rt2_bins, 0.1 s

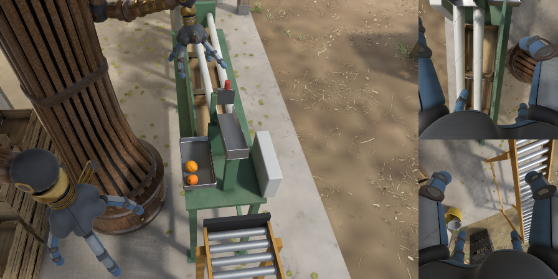R 675 -415 441, 18 9 -98, 93 -33 14, 195, tips 0 -110 179, 109 0 179, 0 109 179, -109 0 179. L 360 349 344, 31 -16 -94, 4 -98 18, 175, tips 0 97 179, 146 0 157, 0 -97 179, -146 0 157. Camera 1063 -503 1221, -36 50 -78, 79 62 3

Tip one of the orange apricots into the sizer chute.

0 122 137 114 129 125 129 0 128 128 128 128 128 128 128 128 128 128 128 128 128 110 129 127 129 127 46 128 127 128 128 128 128 128 131 128 128 128 128
